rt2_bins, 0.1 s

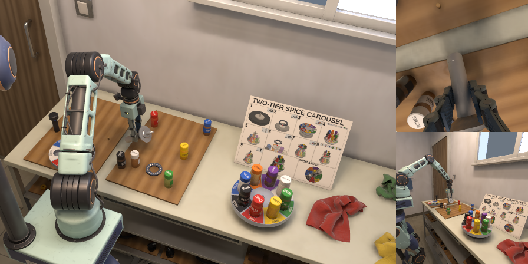R 571 72 96, -1 -10 -100, 100 -4 -1, 27. Base. Camera -556 -506 1302, 70 19 -68, 32 -94 6

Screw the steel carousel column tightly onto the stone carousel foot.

0 129 124 129 109 129 128 223 128 128 128
